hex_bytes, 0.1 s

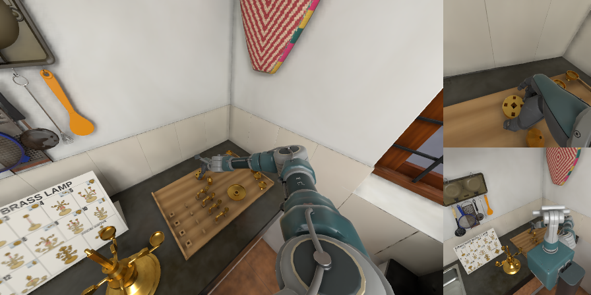R -124 645 593, -50 86 -1, -1 0 100, 54, tips 15 0 125, 15 93 126, 6 44 74, -10 41 66, -21 39 59. Base. Head -40 38. Camera 700, 0 62 79, 100 0 0

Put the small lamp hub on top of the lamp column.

7DA80383A8008008007D8800800800800800800800800800800800800800800800800800800800800
